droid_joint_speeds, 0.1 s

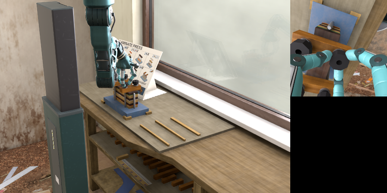R joints -56 11 112 -37 -102 -127, 337 269 197, 0 0 -100, -98 20 0, 28, tips 0 -22 151, 20 11 151, -19 11 151. Torso joints 788. Base. Camera -608 -1534 926, 48 80 -37, 86 -51 0

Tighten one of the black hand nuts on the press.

[-0.03, 0.18, -0.26, -0.32, -0.52, 0.76, 0.91, 0.000, 0.000, 0.000, 0.000, 0.000, 0.000, 0.000, 0.000, 0.000, 0.000, 0.000, 0.000, 0.00]
